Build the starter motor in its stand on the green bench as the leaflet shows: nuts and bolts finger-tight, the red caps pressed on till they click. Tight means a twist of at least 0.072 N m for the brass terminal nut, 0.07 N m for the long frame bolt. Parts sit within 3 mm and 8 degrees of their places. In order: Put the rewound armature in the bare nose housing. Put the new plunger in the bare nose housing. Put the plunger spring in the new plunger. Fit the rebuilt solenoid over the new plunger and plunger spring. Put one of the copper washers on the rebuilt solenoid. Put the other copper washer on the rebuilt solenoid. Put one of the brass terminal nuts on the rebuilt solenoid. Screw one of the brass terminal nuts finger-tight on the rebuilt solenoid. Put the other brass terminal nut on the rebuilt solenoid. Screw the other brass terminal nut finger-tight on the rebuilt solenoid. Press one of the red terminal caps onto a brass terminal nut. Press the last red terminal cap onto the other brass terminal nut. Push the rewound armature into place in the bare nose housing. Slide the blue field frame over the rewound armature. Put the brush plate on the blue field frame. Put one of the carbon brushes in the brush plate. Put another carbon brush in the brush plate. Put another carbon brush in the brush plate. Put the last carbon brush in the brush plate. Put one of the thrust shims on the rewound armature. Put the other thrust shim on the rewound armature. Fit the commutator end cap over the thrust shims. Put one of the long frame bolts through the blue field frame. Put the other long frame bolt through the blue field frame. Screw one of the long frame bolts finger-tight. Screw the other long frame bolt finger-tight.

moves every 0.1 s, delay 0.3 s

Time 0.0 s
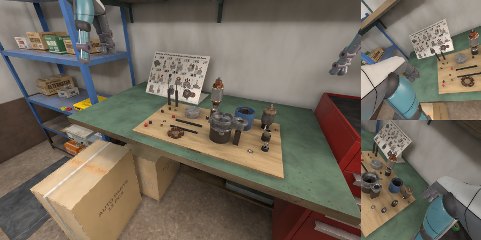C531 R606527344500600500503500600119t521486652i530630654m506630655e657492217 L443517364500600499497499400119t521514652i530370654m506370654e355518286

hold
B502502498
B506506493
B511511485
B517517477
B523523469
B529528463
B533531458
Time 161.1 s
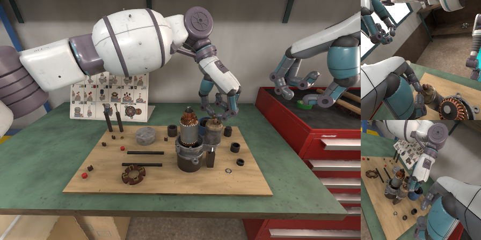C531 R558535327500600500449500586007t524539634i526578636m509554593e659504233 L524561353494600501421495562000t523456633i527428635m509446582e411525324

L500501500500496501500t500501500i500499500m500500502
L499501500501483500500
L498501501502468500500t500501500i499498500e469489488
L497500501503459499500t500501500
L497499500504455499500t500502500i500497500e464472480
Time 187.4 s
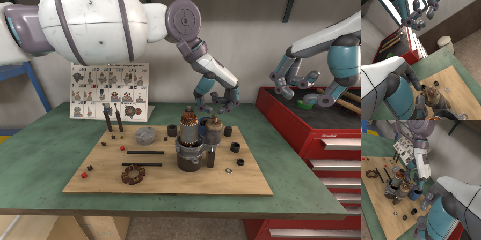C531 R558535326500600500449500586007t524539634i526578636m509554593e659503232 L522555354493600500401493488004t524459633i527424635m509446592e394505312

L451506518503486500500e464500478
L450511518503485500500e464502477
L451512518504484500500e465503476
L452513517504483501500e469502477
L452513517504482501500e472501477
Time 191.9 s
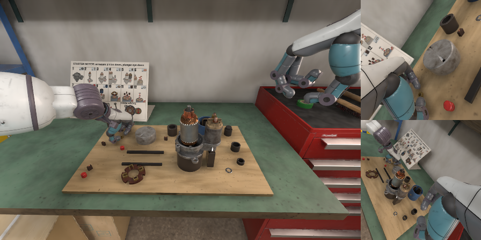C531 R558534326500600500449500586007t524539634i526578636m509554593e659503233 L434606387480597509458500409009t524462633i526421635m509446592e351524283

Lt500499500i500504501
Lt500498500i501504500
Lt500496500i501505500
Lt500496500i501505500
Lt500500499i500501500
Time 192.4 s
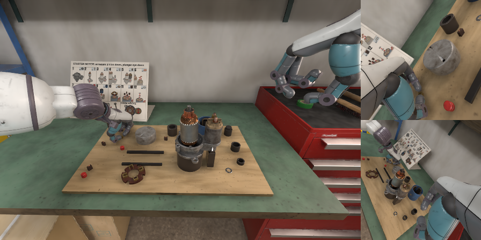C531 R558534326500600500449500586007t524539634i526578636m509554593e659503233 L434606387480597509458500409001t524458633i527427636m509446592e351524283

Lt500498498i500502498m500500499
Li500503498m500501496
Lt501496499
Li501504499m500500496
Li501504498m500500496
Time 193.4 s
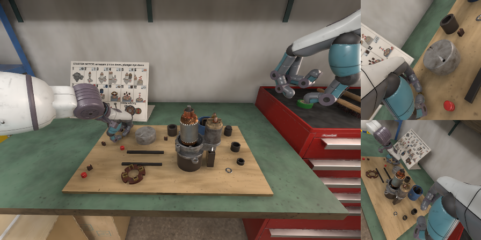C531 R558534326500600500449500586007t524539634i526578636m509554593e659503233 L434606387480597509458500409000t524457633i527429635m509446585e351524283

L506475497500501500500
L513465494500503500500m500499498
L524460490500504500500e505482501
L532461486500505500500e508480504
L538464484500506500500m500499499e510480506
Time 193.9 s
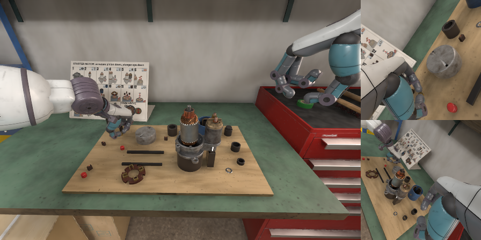C531 R558534326500600500449500586007t524539634i526578636m509554593e659503232 L436597386480597510456500410000t524457633i527429635m509446580e351521282

L540467483500506500500e513480508
L541469482499506500500
L541469482499507500500
L541469482500508500500e517481510
L541470481500507500500e517479509
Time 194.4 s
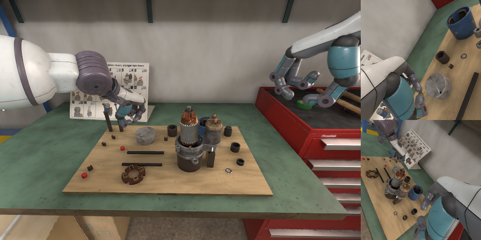C531 R558535326500600500449500586007t524539634i526578636m509554593e659503233 L455579378481597512448500415000t524457633i527429635m509444579e356512285

L542469481500507499500e516490512
L542470482499508499500e516498515
L541471482499508500500
L541470482500508500500
L542469481500507500500
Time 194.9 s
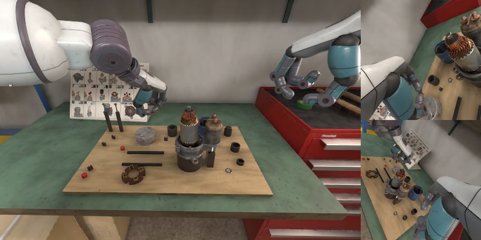C531 R558535326500600500449500586007t524539634i526578636m509554593e659503233 L476564369483597514437500423000t524457633i527429635m509444579e364505291

L542470481499507500500e523492516
L543471481499507500500e525495518
L543474482500507499500e528491516
L544477482500506499500e530484513
L544483481500506500500e530484512
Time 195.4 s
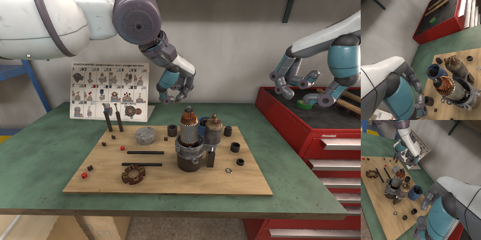C531 R558535327500600500449500586007t524539634i526578636m509554593e659503233 L497549359484597516427499432000t524457633i527429635m509444579e376500299

L541495481500505500500e529490513
L535509484500505500500e524496512
L523523490500504499500
L513533494500503499500
L505532497500502499500
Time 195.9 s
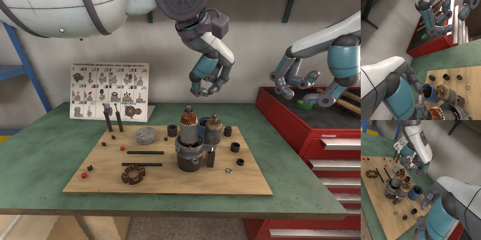C531 R558535327500600500449500586007t524539634i526578636m509554593e659503233 L518543350486597518421499439000t524457633i527429635m509444579e391494306

L501523499
L500512500
hold
hold
hold
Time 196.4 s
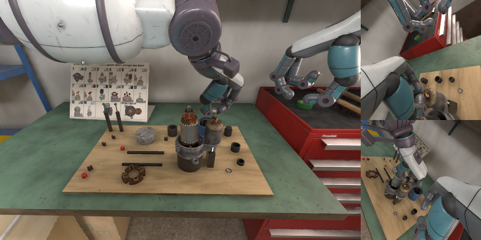C531 R558535326500600500449500586007t524539634i526578636m509554593e659503232 L522556348487597518419500441000t524457633i527429635m509444579e392500309

L499500500498500499500
L499500501496500498500e496502499
L500500501495500497500
L500500501495500496500
L500500500495500496500
L499500501495500496500
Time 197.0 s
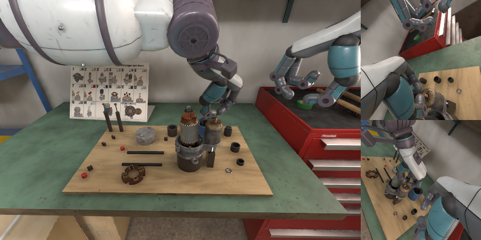C531 R558535326500600500449500586007t524539634i526578636m509554593e659503233 L522556348489598515419500441000t524457633i527429635m509444579e392500309

L500500501495500497500
L500500501495500497500
L500500501495500497500
L499500501495500496500
L500500501495500496500
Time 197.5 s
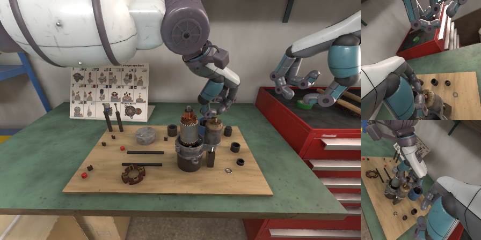C531 R558535326500600500449500586007t524539634i526578636m509554593e659503233 L522556348495600506419500442000t524457633i527429635m509444579e389504309

L500501501496500497500
L500502500
L500503500
hold
hold
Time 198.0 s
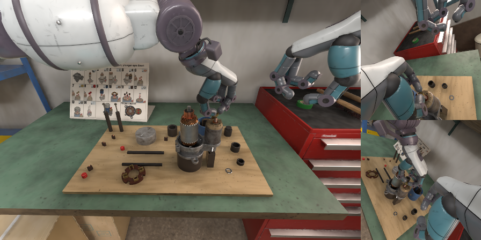C531 R558535326500600500449500586007t524539634i526578636m509554593e659503233 L522556348500600498419499442000t524457633i527429635m509444579e388508310

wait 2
L500501500
L500502500
L500503500
hold
L500502500
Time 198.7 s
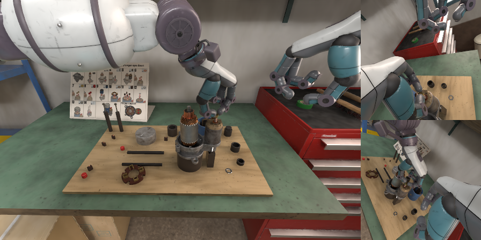C531 R558535326500600500449500586007t524539634i526578636m509554593e659503233 L522557348500600498419499442000t524457633i527429635m509444579e388508310

L500502499
hold
hold
hold
hold
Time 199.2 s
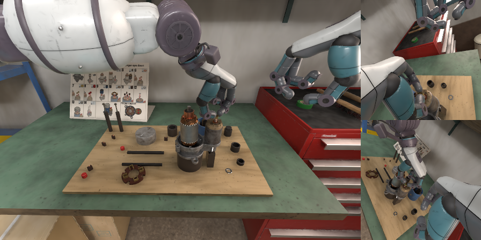C531 R558535326500600500449500586007t524539634i526578636m509554593e659503233 L522558348500600498419499442000t524457633i527429635m509444579e387509310

hold
L499502500e501497499
L499504500
L500505500
L500504500
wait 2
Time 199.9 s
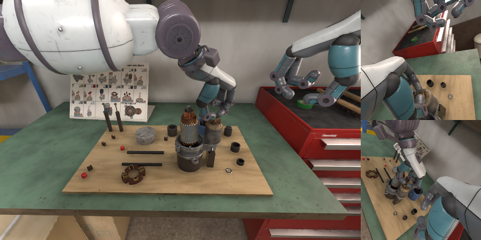C531 R558535326500600500449500586007t524539634i526578636m509554593e659503233 L522559348500600498419499442000t525457633i527429635m509444579e387508310

L500501499500501504500t500497499
L500500499500503507500t500499500i500501500
L501500500500510506500t500501500i500499500
L501501500499518503500
L500502500498524501500t500502500i500499500
L499501500498526500500t500502500i500499500e502519507
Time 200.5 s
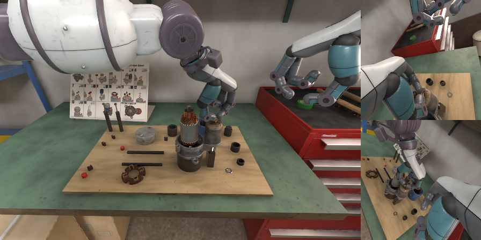C531 R558535326500600500449500586007t524539634i526578636m509554593e659503233 L522559347495600499417495444000t524457633i527429635m509444579e390507311

L500501500499526500500t500502500i500498500
L501501500499525500500t500501500
L501502500498525500500
L501501500498524500500
L501501500499516500500i499499500m500501505e509509506
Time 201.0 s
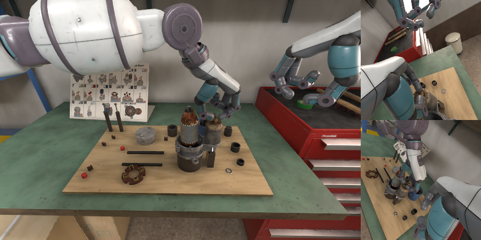C531 R558535326500600500449500586007t524539634i526578636m509554593e659503233 L522560347493600500402493484004t524459633i527426636m509444579e392518315

Lm500500507
Lm500500507
Lm500500508
Lm500500506
Lm500501505
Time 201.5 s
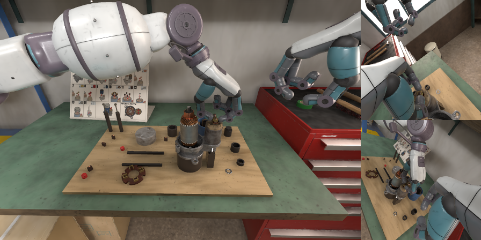C531 R558536327500600500449500586007t524539634i526578636m509554593e659504233 L523561347493600500401493511004t524460633i526425635m509445584e395523318

hold
L500500501500499500500
L500500500500492500500m499500501
L499500500501480500500
L499499500502471500500e487475488
